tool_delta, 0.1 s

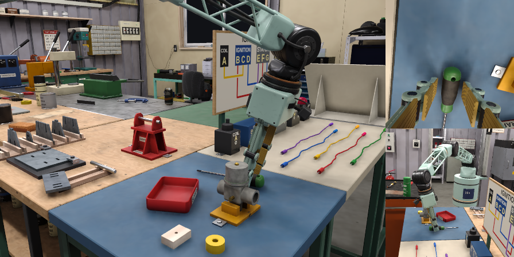R 147 325 777, -23 96 15, -55 0 -84, 50. Camera 359, 0 25 97, 100 1 0

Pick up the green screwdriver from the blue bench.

R501500502500500500500
